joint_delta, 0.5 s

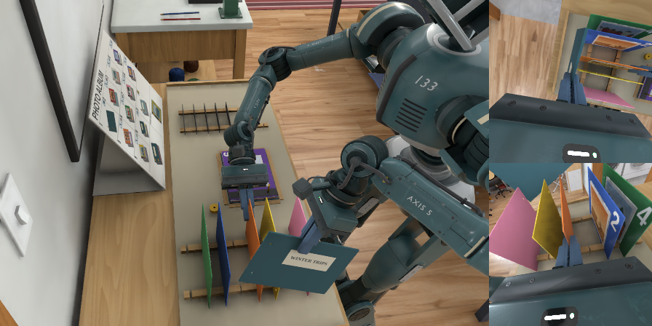R joints 62 26 -81 86 -66 31 -57, 491 86 93, 9 90 -42, 100 -9 1, 1. L joints 99 66 -85 123 78 -91 -131, 447 283 235, 39 9 -92, -9 -99 -14, 3. Torso joints 420. Base. Camera 698 691 884, -21 -69 -70, -97 25 5

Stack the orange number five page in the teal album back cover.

R538556510561507522542499 L501499500501500499501497 B500500500
